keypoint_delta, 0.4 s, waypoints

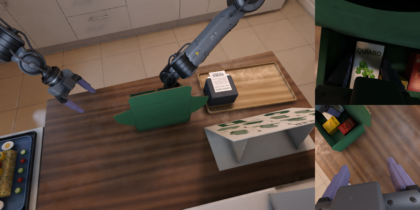R -315 592 361, 48 87 -16, -31 0 -95, 80. L 21 788 398, 6 95 -30, -98 0 -20, 62. Base. Camera 1594, -6 87 48, 100 7 0

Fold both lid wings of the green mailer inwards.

R517495493 L507450508485497505488499478 B500500500
